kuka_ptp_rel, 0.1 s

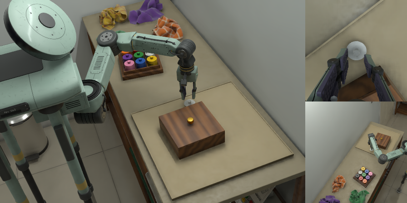R joints -66 103 83 111 -105 -92 -102, 673 75 75, -1 0 -100, 83 -56 -1, 33. Torso joints 618. Base. Camera 201 -1272 1290, 16 74 -65, 94 -31 -12

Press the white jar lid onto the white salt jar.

; hold
